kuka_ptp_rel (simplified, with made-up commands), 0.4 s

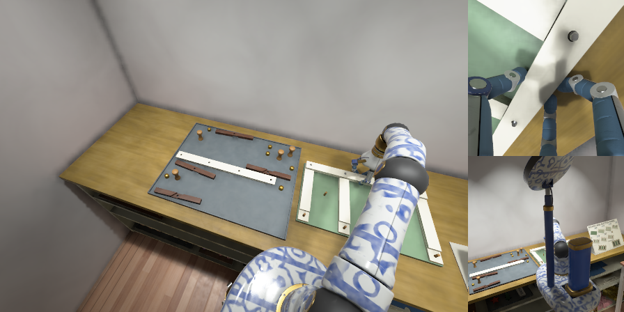R joints 19 71 3 43 -5 69 -16, 653 -200 34, -6 -1 -100, 100 1 -6, 35, tips 0 -35 147, 14 15 143, -14 15 143. Torso joints 573. Base. Camera 12 176 772, 60 21 -78, 33 -94 0

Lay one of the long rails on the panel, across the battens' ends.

PTP_REL {A1 -0.06, A2 0.05, A3 -0.01, A4 -0.02, A5 0.01, A6 -0.04, A7 0.05}
GRIP(19.9)
